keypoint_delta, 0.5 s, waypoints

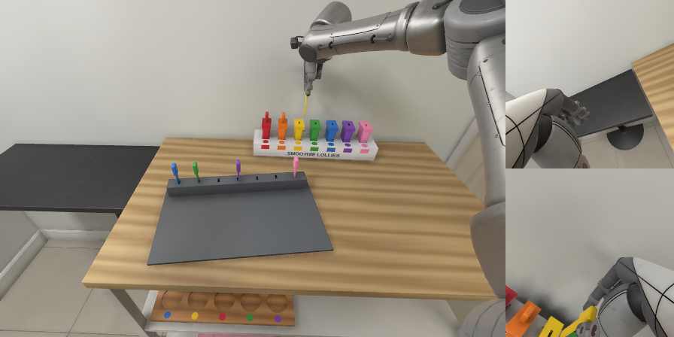R 184 306 791, 0 100 0, 7 0 100, 7, tips 16 34 134, 18 65 135, 7 49 68, -11 46 60. L -493 222 284, 0 100 0, 31 0 -95, 104, tips 9 10 133, 25 -112 135, 7 -113 135, -11 -113 131. Base. Head -18 39. Camera 1350, 0 63 77, 100 0 0

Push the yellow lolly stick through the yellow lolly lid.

R488521501497499509498499494t504528489i504473488m500499501r500500500 L500500500500500500500500500 B500500500 E501500
